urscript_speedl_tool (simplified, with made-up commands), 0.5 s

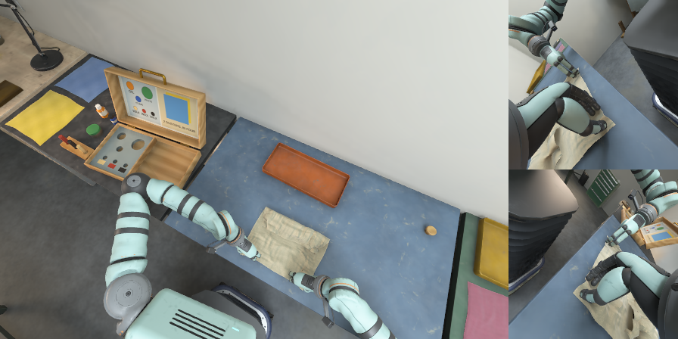R 140 897 35, 0 100 0, -87 0 50, 17, tips 12 23 104, 17 52 105, 3 52 105. L -31 897 129, 0 100 0, -87 0 49, 19, tips 12 -22 104, 18 -54 105, 3 -53 105. Base. Camera 910, -1 89 46, 100 1 0

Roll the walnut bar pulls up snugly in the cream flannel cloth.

right: speedl(in_tool([-0.001, 0.013, 0.000, 0.00, 0.00, 0.00]), a=5)
right: rq_move(254)
right: set_thumb([0.001, 0.012, 0.000])
right: set_index([0.000, -0.015, 0.001])
right: set_middle([0.000, -0.013, 0.000])
left: speedl(in_tool([0.002, -0.012, 0.002, 0.00, 0.00, 0.00]), a=5)
left: rq_move(220)
left: set_thumb([0.001, 0.004, 0.000])
left: set_index([0.000, 0.011, 0.000])
left: set_middle([0.000, 0.014, 0.000])
set_base([0.000, 0.000, 0.000])
